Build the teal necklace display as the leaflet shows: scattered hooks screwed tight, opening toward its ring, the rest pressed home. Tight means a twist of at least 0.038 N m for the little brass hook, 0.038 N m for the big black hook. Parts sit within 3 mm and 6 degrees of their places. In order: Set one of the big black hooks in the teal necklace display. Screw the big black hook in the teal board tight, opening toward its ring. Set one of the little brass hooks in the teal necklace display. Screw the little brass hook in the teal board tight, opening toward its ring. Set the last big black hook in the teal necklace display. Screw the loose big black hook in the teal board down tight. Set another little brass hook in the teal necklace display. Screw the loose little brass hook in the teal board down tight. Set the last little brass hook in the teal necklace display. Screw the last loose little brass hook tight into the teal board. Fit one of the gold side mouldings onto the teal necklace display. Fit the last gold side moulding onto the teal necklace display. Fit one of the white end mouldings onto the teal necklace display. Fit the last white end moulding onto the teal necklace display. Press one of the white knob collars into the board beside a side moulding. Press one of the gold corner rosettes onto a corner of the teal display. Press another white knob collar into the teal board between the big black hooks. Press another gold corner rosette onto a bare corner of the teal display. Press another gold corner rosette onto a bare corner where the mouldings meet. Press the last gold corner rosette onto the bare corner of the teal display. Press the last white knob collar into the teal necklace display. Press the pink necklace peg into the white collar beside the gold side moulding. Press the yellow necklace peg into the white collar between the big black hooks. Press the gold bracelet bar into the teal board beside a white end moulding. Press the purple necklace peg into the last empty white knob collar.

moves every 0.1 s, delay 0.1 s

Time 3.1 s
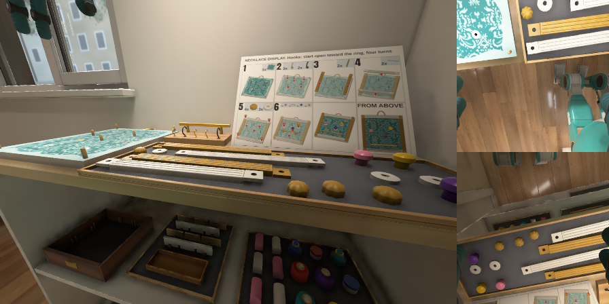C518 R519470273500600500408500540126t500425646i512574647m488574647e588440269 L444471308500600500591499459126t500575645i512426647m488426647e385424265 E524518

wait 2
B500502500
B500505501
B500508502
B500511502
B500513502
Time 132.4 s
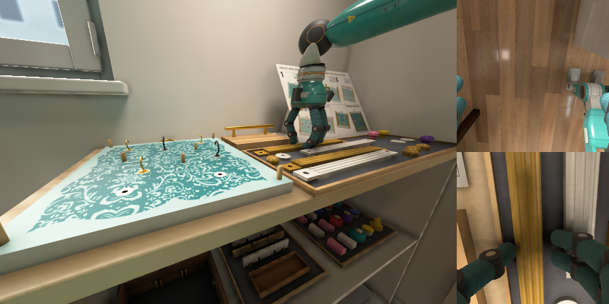C517 R549524350500600500539500408030t500477645i512524646m488524646e608450306 L385493245494600496592507539126t500575645i512426647m488426647e376438174 E477517

R501502498t500496501i500501501m500501501
R500504501
R500504501t500492502i500503501m500503501e497497502
R500504501t500496501
R500503501t500499500i500503500
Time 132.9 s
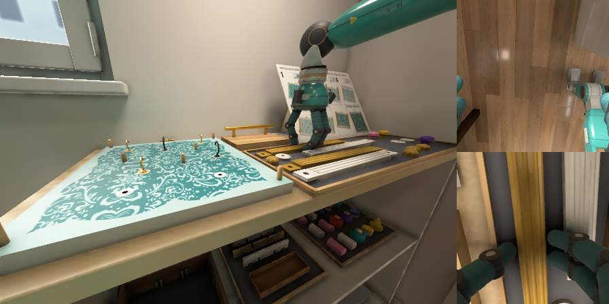C517 R549526349500600500539500408031t500474645i512522646m488523647e608449306 L385493245494600496592507539126t500575645i512426647m488426647e376438174 E477517

Rt500501500
Ri500503501
Rt500505500i500497501m500495500
Rt500505500
Rt500505500i500495500
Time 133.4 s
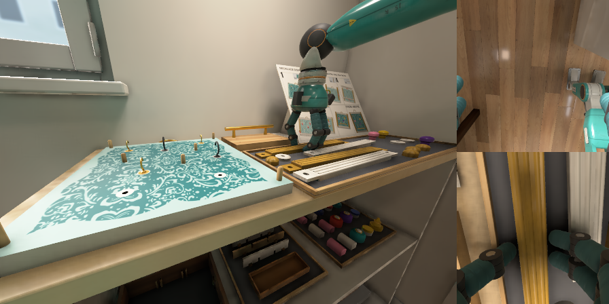C517 R549526349500600500539500408029t500476646i512523647m488522646e608449306 L385493245494600496592507539126t500575645i512426647m488426647e376438174 E477517

Rt500504499i500497499m500498499
Rt500511496i500492497m500492497
Rt500519492i500487495m500486495
Rt500520491i500485494m500484494
Rt500520491i500484494m500483494
hold
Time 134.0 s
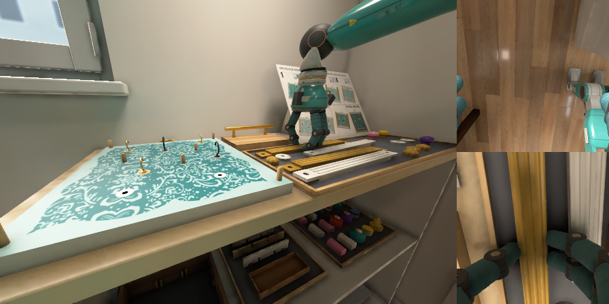C517 R549527349500600500539500408023t500480645i512520646m488520646e608449306 L385493245494600496592507539126t500575645i512426647m488426647e376438174 E477517

Rt500519492
hold
R500496500
R499488499
R493479496500497500500
R482472492500491500500
R471470487500486499500
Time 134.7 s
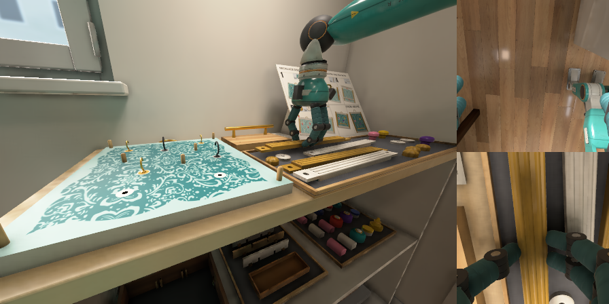C517 R548522349499600500541500409022t500480645i512520646m488520646e608448305 L385493245494600496592507539126t500575645i512426647m488426647e376438174 E477517

R464475482500483499500
R461481478500481500500
R460488474500481500500
R459494472500482500500e475495516
R458497471500482500500e470494517
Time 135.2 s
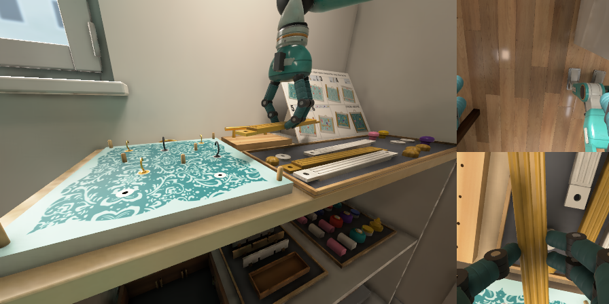C517 R529510338500600500567500426022t500480645i512520646m488520646e599446312 L385493245494600496592507539126t500575645i512426647m488426647e376438174 E477517

R458499470499481500500e468495517
R458500470499481500500
R457500471500482500500
R456500475500482500500
R455500478500482501500
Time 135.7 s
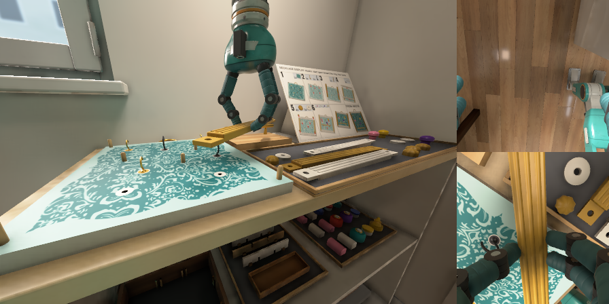C517 R506509323501600500589499454022t500480645i512520646m488520646e580443322 L385493245494600496592507539126t500575645i512426647m488426647e376438174 E477517

R453500481500481501500e452499510
R451500484500481500500e449499507
R450500486499482500500e447499503
R449500488500482500500
R449500489500481501500
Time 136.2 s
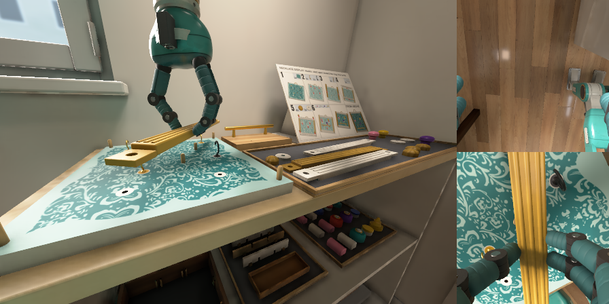C517 R480509313501600500599499487022t500480645i512520646m488520646e553444327 L385493245494600496592507539126t500575645i512426647m488426647e376438174 E477517

R450501488500481501500
R452503488500482501500
R454506488500482501500
R458510488501483500500
R466512490501486500500
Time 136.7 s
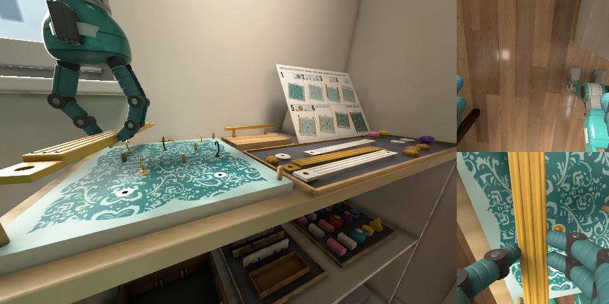C517 R455510307501600499598499519022t500480645i512520646m488520646e526448323 L385493245494600496592507539126t500575645i512426647m488426647e376438174 E477517

R477511493500490501500
R488508496500494501500
R495504498
hold
hold
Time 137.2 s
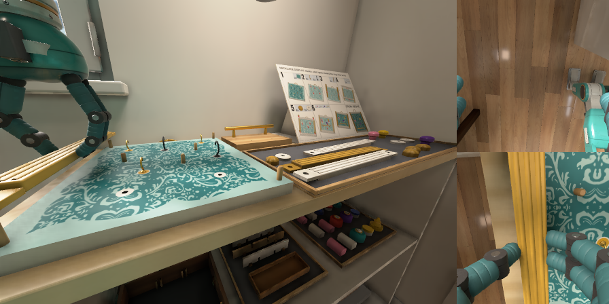C517 R441515303501600500592499539022t500480645i512520646m488520646e514452319 L385493245494600496592507539126t500575645i512426647m488426647e376438174 E477517

hold
R501501500
R501503500501500500500
R501505500501500499500
R501505499501500499500
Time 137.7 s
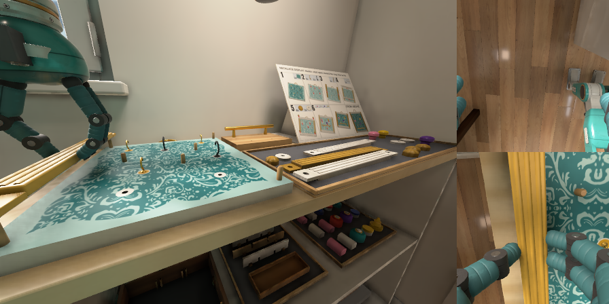C517 R442516303500600501592499538022t500480645i512520646m488520646e514452319 L385493245494600496592507539126t500575645i512426647m488426647e376438174 E477517

R500505499
R500506499
R500506500
R500506500
R500505500
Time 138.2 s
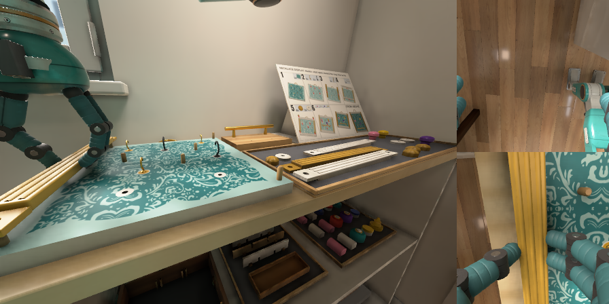C517 R442519303501600502592498538022t500480645i512520646m488520646e514453319 L385493245494600496592507539126t500575645i512426647m488426647e376438174 E477517

R500505500
R499505500
R499506500
R500506500
R500505500
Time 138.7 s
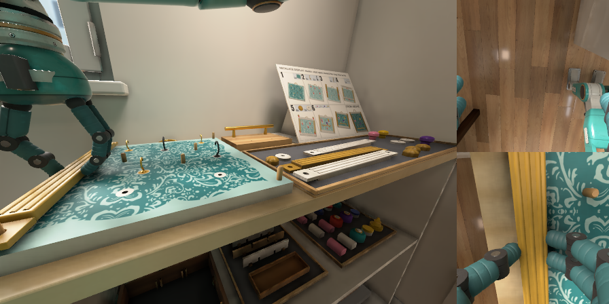C517 R442522303501600502592498538022t500480644i512520646m488520646e513455319 L385493245494600496592507539126t500575645i512426647m488426647e376438174 E477517

hold
R500501500
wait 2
Rt500513495i500489496m500488496
R500500500t500504499i500497499m500496499
R500499500t500499500i500501500m500501500
R500496500t500498500i500502500m500502500
R500491500i500502500m500502500
R502486500500502500500
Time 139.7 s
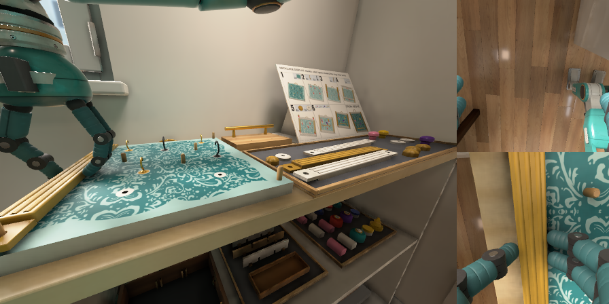C517 R442522303501600502592498538027t500478645i512522646m488522646e513455319 L385493245494600496592507539126t500575645i512426647m488426647e376438174 E477517

R513483503500506500500t500499500e512485504
R526483506500511500500t500498500i500501500m500501500
R540488510500516500500i500501500
R550495512499519500500m500501500
R556499513499521500500
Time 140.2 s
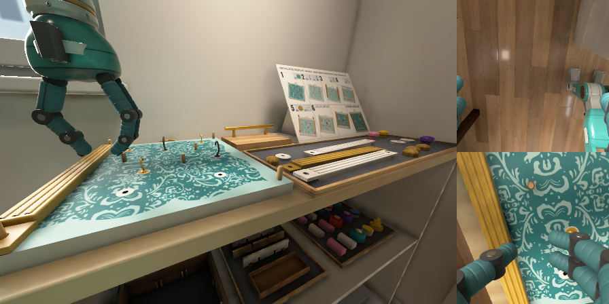C517 R455515306501600502598498520030t500476645i512523646m488523646e524449323 L385493245494600496592507539126t500575645i512426647m488426647e376438174 E477517

R556499513500522500500i500501500
R555500513500521499500t500499500
R556501513499521499500e556493501
R556500513499521500500
R556499512500521500500
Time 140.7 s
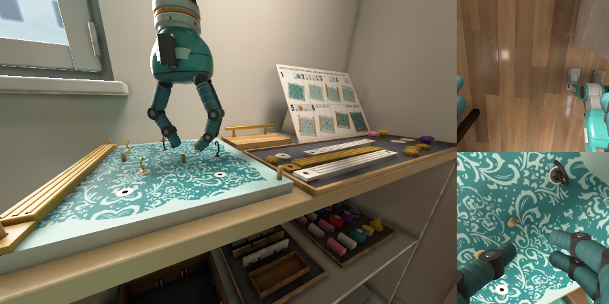C517 R486515313501600500598499479031t500475645i512524646m488523646e555446328 L385493245494600496592507539126t500575645i512426647m488426647e376438174 E477517

R556500512500521499500
R555500513500521499500
R556500513500522500500
R556500513500521500500
R555500513500521500500e550499468
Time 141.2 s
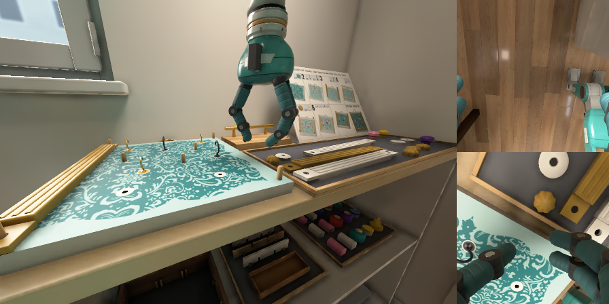C517 R514514319500600500584500445032t500475645i512524646m488523646e588445319 L385493245494600496592507539126t500575645i512426647m488426647e376438174 E477517

R555500513500521500500e546498464
R556500512500521499500
R555501512500520499500
R548503511500519500500
R540505509500516500500
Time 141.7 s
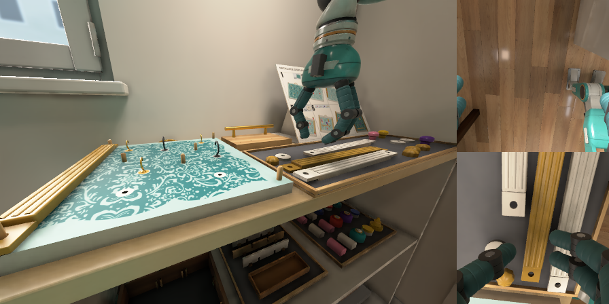C517 R547515326500600500553500415032t500475645i512524646m488523646e613446298 L385493245494600496592507539126t500575645i512426647m488426647e376438174 E477517

R528506507500511499500
R517506505500507499500
R507504502500504500500
hold
hold
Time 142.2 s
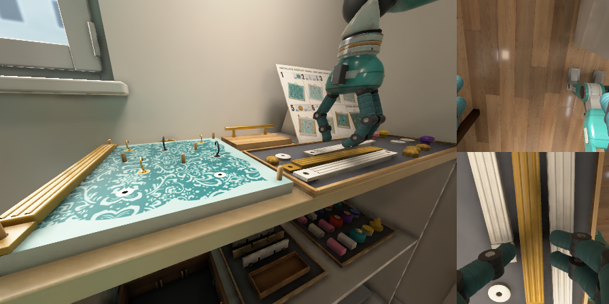C517 R558517328500600500538500408032t500475645i512524646m488523646e620446289 L385493245494600496592507539126t500575645i512426647m488426647e376438174 E477517

R500503500t500503500i500496500m500497500
R501507501500499499500m500496500
R501508502i500496500
R500508502t500503500i500497500m500497500
R500507501t500503499i500497499m500497499
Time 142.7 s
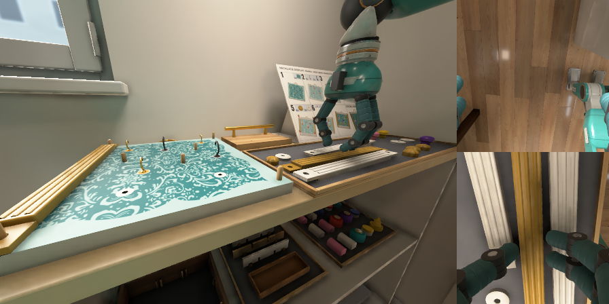C517 R558520329501600500539499408026t500478645i512521646m488520646e620447289 L385493245494600496592507539126t500575645i512426647m488426647e376438174 E477517

R500507500t500501500i500499500m500499500
R500507499t500504499i500496499m500496499
R500507500t500511496i500491497m500491497
Rt500501500i500499500m500499500
Rt500502500i500498500m500498500
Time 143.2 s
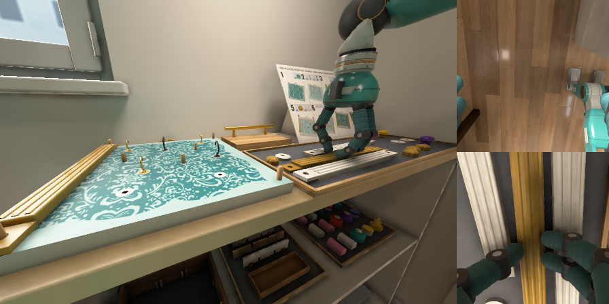C517 R558524329501600500539500408012t500485643i512514645m488514644e619447290 L385493245494600496592507539126t500575645i512426647m488426647e376438174 E477517

R498500503t500496502i500503501m500503501
R497500506t500494501i500506501m500507501
R497501508t500491502i500509502m500509502
R497501508i500508501m500509501
R497501509i500507501m500507501
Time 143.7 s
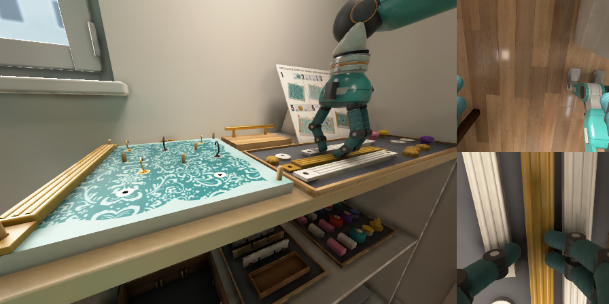C517 R557524331501600500539499408022t500480644i512519646m488519646e618447292 L385493245494600496592507539126t500575645i512426647m488426647e376438174 E477517

R497502508
R499504503i500503500m500502501
R500507499i500501500
R501509498i500500501m500499501
R501511498i500500501
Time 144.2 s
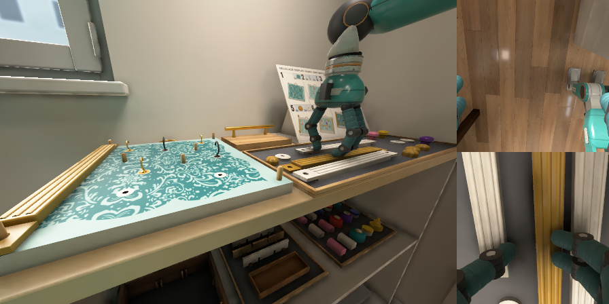C517 R556524333501600500539499408033t500475646i512525646m488525646e617448294 L385493245494600496592507539126t500575645i512426647m488426647e376438174 E477517

Rm500500502
Rt500504500i500499502m500499502
Rt500505500i500498501m500498501
Rt500505500i500497501m500498501
Ri500497501m500498501
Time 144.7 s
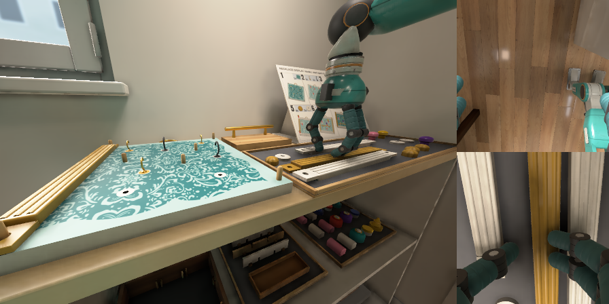C517 R556524333501600499539498408026t500479646i512522645m488522645e617448295 L385493245494600496592507539126t500575645i512426647m488426647e376438174 E477517

hold
hold
Rm500503502
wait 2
Rt500505498i500499500m500499500
Rt500512495i500493499m500493499
Rt500519492i500487497m500488497
Rt500517492i500486497m500486497
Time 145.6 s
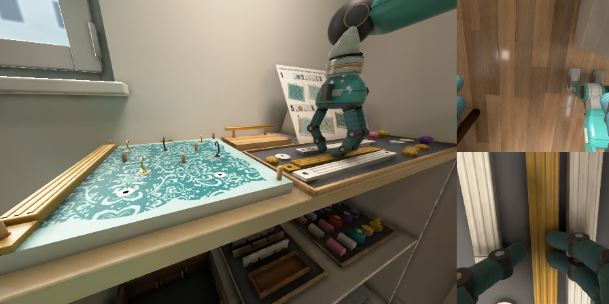C517 R557524332502600499539498408019t500485644i512521645m488521644e617448295 L385493245494600496592507539126t500575645i512426647m488426647e376438174 E477517

Rt500511495i500487497
Rt500484506i500505504m500504504
Rt500481508i500509506
Ri500512507m500510507
Ri500513507m500512507
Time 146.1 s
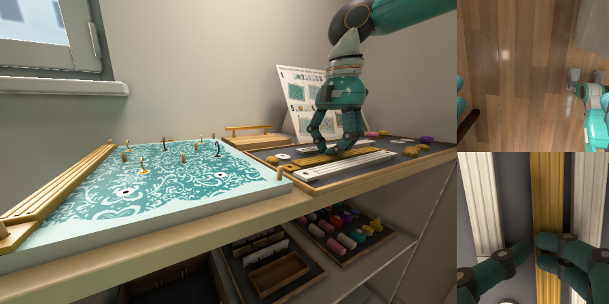C517 R556525333501600500539500408005t500488643i512510642m488511642e617448294 L385493245494600496592507539126t500575645i512426647m488426647e376438174 E477517

Ri500514506m500513506
Rt500495501i500519506m500518506
Rt500494500i500523504m500521505
R502509497i500525504m500523505
R503508496t500497500i500525504m500524505
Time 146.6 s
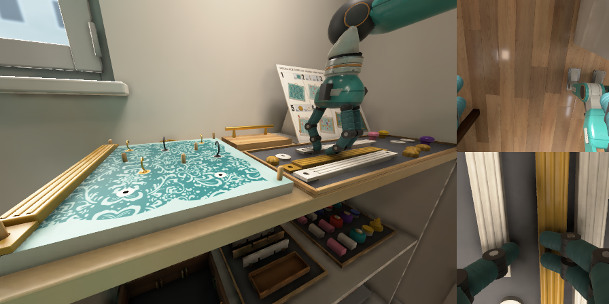C517 R556524334500600501539501408019t500478646i512514645m488515645e617448294 L385493245494600496592507539126t500575645i512426647m488426647e376438174 E477517

R503507496i500523504m500524504
R503501497i500520503m500522503
R504494497m500520503
R508484501i500504500m500512501
R515473504i500488499m500491499
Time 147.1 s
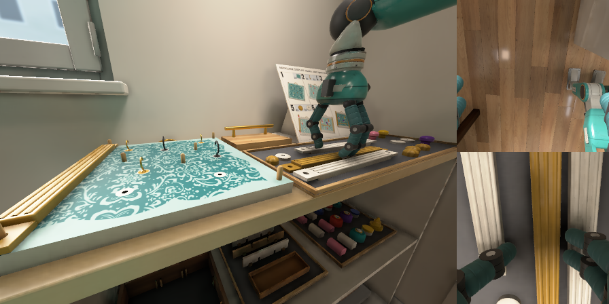C517 R557521333501600500539499408048t500475646i512540649m488540649e617447293 L385493245494600496592507539126t500575645i512426647m488426647e376438174 E477517

R524469507i500484498m500484498
R531469510m500484498
R536470512m500491498e511501481
R537472512i500497499
R539476512500500501500
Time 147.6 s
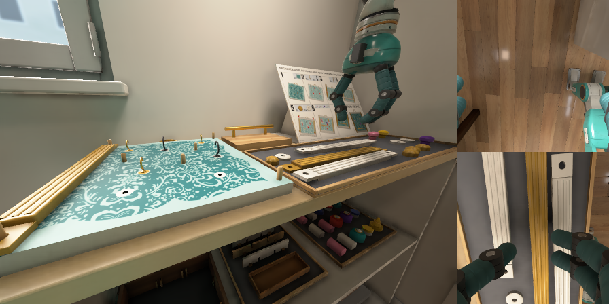C517 R571506337501600500539500408033t500475646i512525647m488525647e623446284 L385493245494600496592507539126t500575645i512426647m488426647e376438174 E477517

R541480513
R540482513
R536486512
R528491509
R518495506
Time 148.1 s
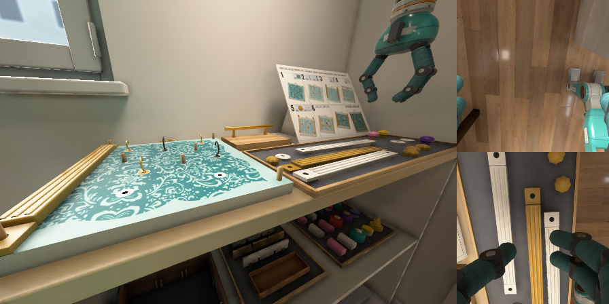C517 R593495344499600500539500408032t500475646i512524646m488524646e626446277 L385493245494600496592507539126t500575645i512426647m488426647e376438174 E477517

R509497503
hold
hold
hold
R493503497
R484505494
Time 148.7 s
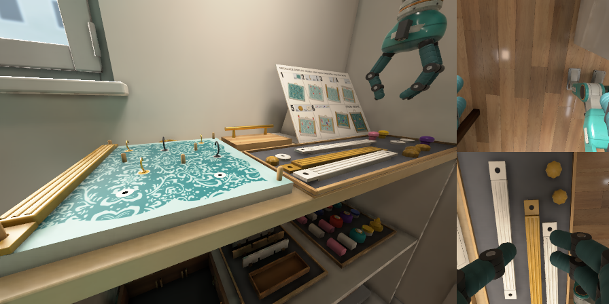C517 R597494345500600500539500408032t500475646i512524646m488524646e626446277 L385493245494600496592507539126t500575645i512426647m488426647e376438174 E477517

R474509490e499502503
R465513486e499503504
R460517483e497501507
R459521483e495499510
R460525483499500500500e494499513
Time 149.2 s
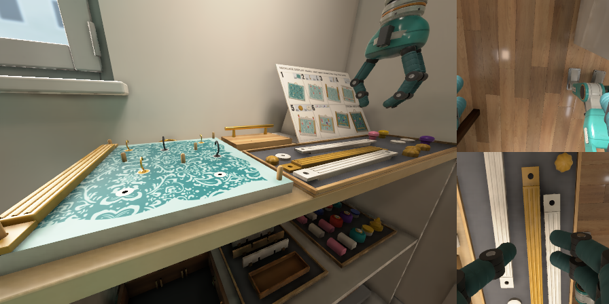C517 R584498340500600500539500408032t500475646i512524646m488524646e625447278 L385493245494600496592507539126t500575645i512426647m488426647e376438174 E477517

R461527483
R464528485
R469527487
R477521490
R485513493
